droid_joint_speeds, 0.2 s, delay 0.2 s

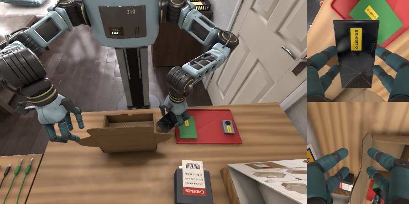R joints 84 28 -63 73 75 -97 -140, 605 -145 1046, 20 14 -97, -98 0 -20, 30, tips 19 -23 131, 19 23 132, -19 23 131, -19 -23 131. L joints 71 45 -72 99 77 -96 -90, 489 194 913, 0 1 -100, 77 63 0, 58, tips 18 34 131, 19 -40 131, -19 -40 131, -19 35 131. Torso joints 684. Base. Camera 836 86 1478, -61 4 -79, 6 100 0

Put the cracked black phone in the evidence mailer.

[-0.01, 0.00, 0.00, 0.01, 0.00, 0.00, 0.00, 0.73, 0.000, 0.000, 0.000, 0.000, 0.000, 0.000, 0.000, 0.000, 0.000, 0.000, 0.000, 0.000, 0.18, -0.85, -0.22, -0.64, -0.02, 0.08, -0.91, 0.61, 0.000, 0.000, 0.000, 0.000, 0.000, 0.000, 0.000, 0.000, 0.000, 0.000, 0.000, 0.000, 0.003, 0.000, 0.000, 0.00]
